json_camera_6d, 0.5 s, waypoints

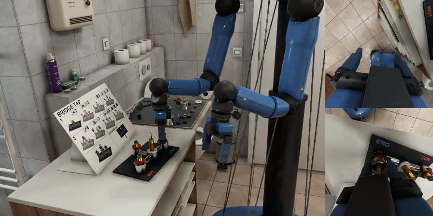R -2 118 1322, 7 93 36, 3 36 -93, 45. L 183 159 1049, -11 96 27, -44 -29 85, 94. Base. Camera 1564, -7 -93 -36
{"right": {"position": [-0.002, 0.118, 1.322], "rotation": [0.997, -0.076, 0.002, 0.029, 0.355, -0.934], "gripper": 0.045}, "left": {"position": [0.183, 0.159, 1.049], "rotation": [-0.890, 0.024, -0.455, -0.442, -0.293, 0.848], "gripper": 0.094}, "base": [0.000, 0.000, 0.000]}

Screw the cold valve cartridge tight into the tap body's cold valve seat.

{"right": {"position": [-0.002, 0.119, 1.322], "rotation": [0.996, -0.082, 0.018, 0.046, 0.354, -0.934], "gripper": 0.021}, "left": {"position": [0.183, 0.159, 1.049], "rotation": [-0.890, 0.024, -0.455, -0.442, -0.293, 0.848], "gripper": 0.094}, "base": [0.000, 0.000, 0.000]}
